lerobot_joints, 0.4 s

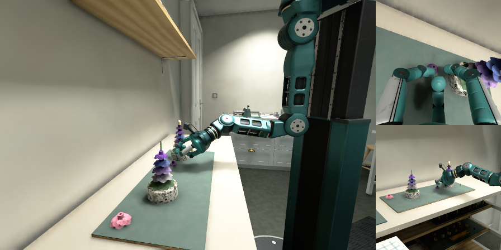R joints 21 -8 106 48 -48 67, 511 -115 890, 69 -38 -61, -54 -84 -9, 24, tips 0 -17 144, 19 11 153, 19 -11 99. Torso joints 736. Camera 628 578 1149, -22 -96 -18, -97 22 -1
{"j1.pos": 20.7, "j2.pos": -8.5, "j3.pos": 105.6, "j4.pos": 47.5, "j5.pos": -47.7, "j6.pos": 67.2, "grip.pos": 16, "thumb_x.pos": 0.0, "thumb_y.pos": -16.9, "thumb_z.pos": 144.0, "index_x.pos": 18.8, "index_y.pos": 10.8, "index_z.pos": 152.6, "middle_x.pos": 19.0, "middle_y.pos": -11.0, "middle_z.pos": 99.5, "t1.pos": 735.8}

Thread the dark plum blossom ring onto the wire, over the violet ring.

{"j1.pos": 20.5, "j2.pos": -8.0, "j3.pos": 104.5, "j4.pos": 47.6, "j5.pos": -47.0, "j6.pos": 66.9, "grip.pos": 16, "thumb_x.pos": 0.0, "thumb_y.pos": -16.6, "thumb_z.pos": 143.7, "index_x.pos": 18.7, "index_y.pos": 10.8, "index_z.pos": 152.6, "middle_x.pos": 19.1, "middle_y.pos": -11.0, "middle_z.pos": 99.8, "t1.pos": 735.7}
